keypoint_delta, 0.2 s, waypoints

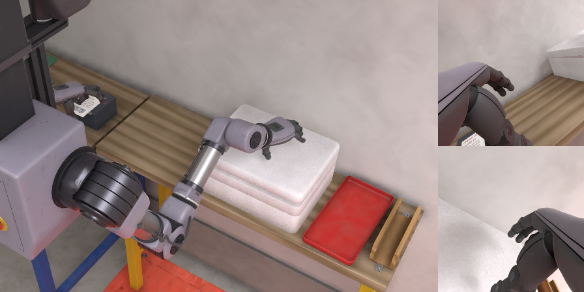R 206 1160 1243, 26 93 26, 67 -36 65, 79, tips 14 0 124, 25 94 126, 5 94 125, -15 94 122, -37 90 109. L -339 1183 1384, 46 88 12, -64 42 -64, 82, tips 15 2 124, 25 -95 126, 5 -95 125, -11 -40 66, -27 -38 59. Base. Camera 1376, 2 69 73, 100 -3 0

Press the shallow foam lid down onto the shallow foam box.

R503500528479496470468527481t500501500i500500500m500500500r500500500l499503499 L500500500503498503498502497t500500500i500500500r500500500l500500499 B500500500
